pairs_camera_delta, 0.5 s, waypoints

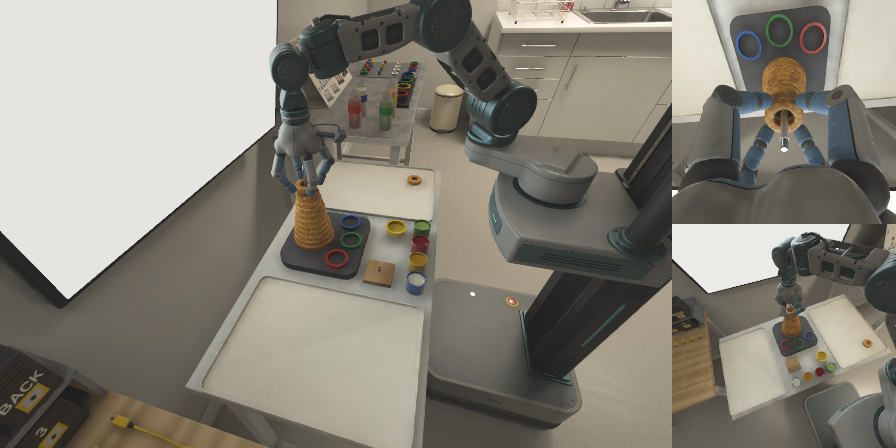R -73 -101 747, 6 73 68, -92 31 -26, 49, tips 0 -34 157, 34 0 157, 0 34 157, -34 0 157. Base. Camera 632, -6 -74 -67

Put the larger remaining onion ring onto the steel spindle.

position x=+0 y=+5 z=+4 rotation rx=-0.1 ry=-0.1 rz=+0.1 grip=-14 thumb thumb_x=+0 thumb_y=+1 thumb_z=-1 index index_x=-3 index_y=+0 index_z=+0 middle middle_x=+0 middle_y=-4 middle_z=+0 ring ring_x=+2 ring_y=+0 ring_z=-1 | base forward=+0 left=+0 turn_left=+0.0
